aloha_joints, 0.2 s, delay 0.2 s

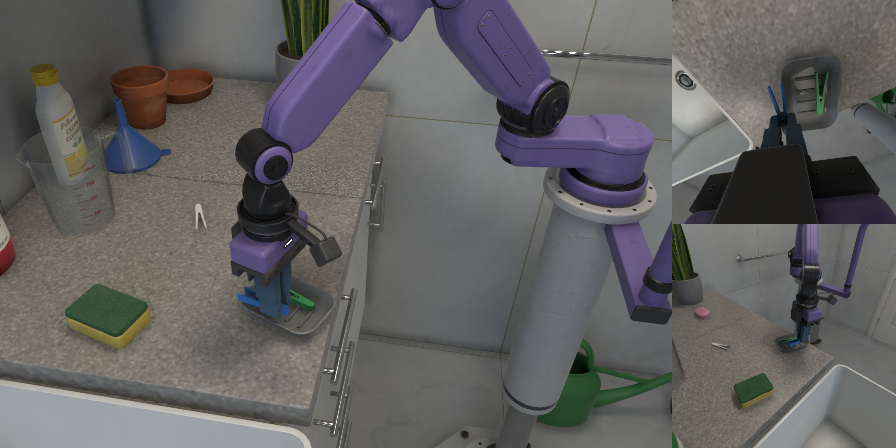R joints -8 -35 40 91 0 48 62, 444 312 69, 0 0 -100, -32 -95 0, 11. Camera 276 827 611, 13 -78 -61, -98 -18 1
[-0.138, -0.618, 0.707, 1.592, 0.000, 0.841, 1.085, 0.12]

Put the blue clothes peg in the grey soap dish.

[-0.096, -0.638, 0.678, 1.721, -0.001, 0.739, 1.112, 0.00]
